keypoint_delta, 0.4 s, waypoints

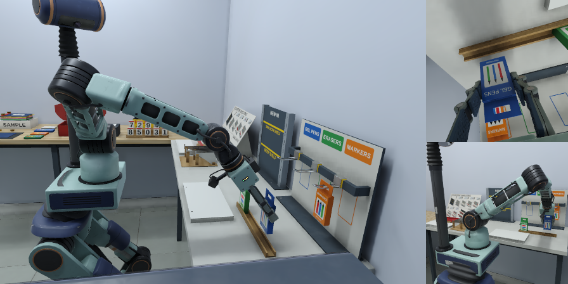R 181 394 716, 60 79 12, -20 0 98, 57. Base. Camera 505, 1 26 96, 100 -5 0

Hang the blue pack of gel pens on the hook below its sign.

R529463657499500504501500496 B500500500
